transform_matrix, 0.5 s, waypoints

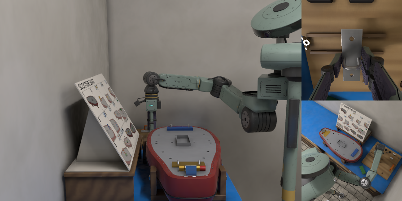R 734 -94 76, 0 0 -100, 36 -93 0, 35. Base. Camera 134 1349 451, 38 -91 -15, -92 -38 -2
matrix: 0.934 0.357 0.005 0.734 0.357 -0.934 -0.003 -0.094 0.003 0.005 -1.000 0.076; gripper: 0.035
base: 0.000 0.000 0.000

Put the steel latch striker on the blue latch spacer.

matrix: 0.934 0.357 0.000 0.601 0.357 -0.934 -0.002 0.016 -0.001 0.002 -1.000 0.171; gripper: 0.023
